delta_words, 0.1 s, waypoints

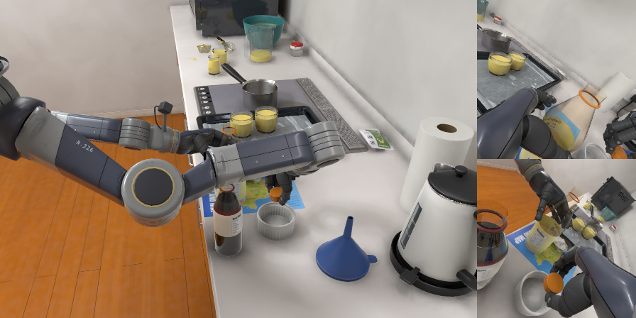R 87 571 722, -2 100 6, -34 -7 94, 28, tips 15 25 124, 24 68 125, 6 67 125, -10 44 56, -22 41 51. L -24 554 846, 80 42 -42, -46 0 -89, 96, tips 15 11 123, 21 -104 125, 4 -105 125, -12 -105 122, -28 -102 104. Camera 678, 0 55 83, 100 1 0

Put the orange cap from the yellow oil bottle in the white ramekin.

R left 1 down 14 close 15t502519495i498489497m500492497r500500500l501500501 L left 9 up 4 tipaway 0t500501500i500498500m500498500r500499500l499497498
